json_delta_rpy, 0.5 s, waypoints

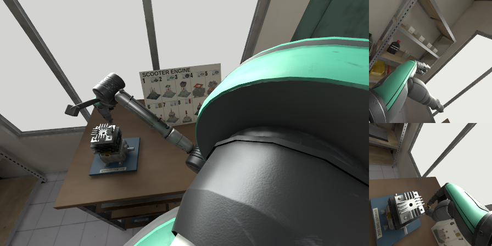R 523 -224 219, 5 -1 -100, 99 -11 5, 0, tips 15 37 124, 16 57 125, 6 45 63, -10 43 56, -22 42 51. L 403 388 519, 63 -77 -9, -78 -61 -14, 96, tips 15 12 123, 21 -106 124, 4 -106 125, -13 -107 122, -28 -104 102. Base. Head -54 48. Camera 48 -64 644, 39 -55 -74, -81 -58 0

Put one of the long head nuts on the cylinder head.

{"right": {"position": {"x": -0.9, "y": 1.1, "z": -4.7}, "rotation": {"roll": 0.1, "pitch": -0.1, "yaw": 0.1}, "thumb": {"thumb_x": 1.0, "thumb_y": 11.6, "thumb_z": -4.2}, "index": {"index_x": 2.1, "index_y": -10.1, "index_z": -3.6}, "middle": {"middle_x": -0.1, "middle_y": 0.1, "middle_z": 0.5}, "ring": {"ring_x": -0.1, "ring_y": 0.3, "ring_z": -0.3}, "little": {"little_x": 0.7, "little_y": -0.9, "little_z": 0.7}}, "left": {"position": {"x": -0.6, "y": -0.6, "z": 0.8}, "rotation": {"roll": 0.1, "pitch": 0.0, "yaw": 0.1}}}
